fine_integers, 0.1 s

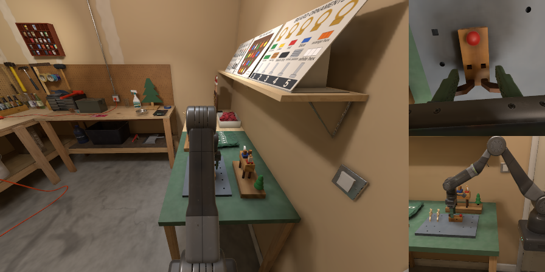R 637 -63 70, 0 0 -100, -4 100 0, 58. Base. Camera -76 -2 693, 88 -2 -47, -2 -100 0
63702,-6345,7012,555,-31386,13,5761,0,0,0

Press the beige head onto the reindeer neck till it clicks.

63700,-6351,4731,563,-31404,14,5761,-3,5,0
